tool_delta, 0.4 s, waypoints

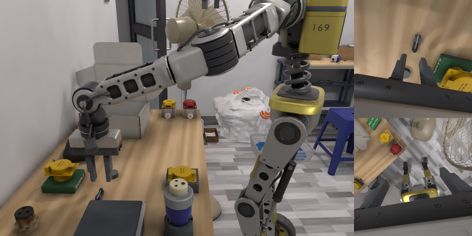R 134 14 1156, 0 100 0, 49 0 87, 110. L -193 403 571, 0 100 0, -100 0 4, 28. Base. Camera 449, 0 39 92, 100 0 0

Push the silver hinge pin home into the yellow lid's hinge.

R500500500 L502501524499501500500 B500500500
